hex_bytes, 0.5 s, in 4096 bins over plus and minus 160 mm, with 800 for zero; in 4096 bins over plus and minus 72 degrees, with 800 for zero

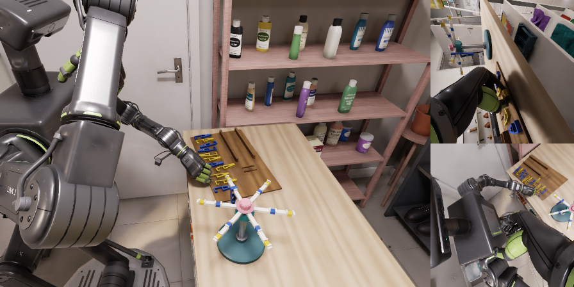R -275 232 525, -82 57 -1, 41 60 69, 49, tips 15 15 124, 21 79 125, 4 79 125, -12 80 122, -27 82 110. L -10 739 792, 71 67 22, -29 -1 96, 9, tips 15 -30 123, 16 -64 124, 6 -43 71, -10 -40 63, -21 -39 57. Base. Camera 759, 1 59 81, 100 -2 0

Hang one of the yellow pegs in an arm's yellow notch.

8008008008008008007BD80080080080080080080080080080080080080080080056C79C73584B90C740F117F97F78047F980D8058027FE7C78027F47CF8007F37DE800800800
